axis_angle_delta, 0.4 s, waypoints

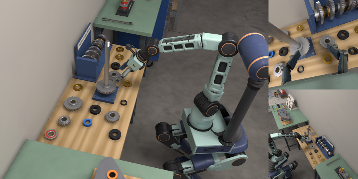R 488 -200 104, 55 -21 -81, -36 -93 -1, 112. Base. Camera 639 1014 1136, -15 -72 -68, -99 12 9

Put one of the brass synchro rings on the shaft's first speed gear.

position: -2.9 -16.1 -1.0; rotation: 0.01 0.03 -1.00 19.6; gripper: 6.8
base: 0.0 0.0 0.0
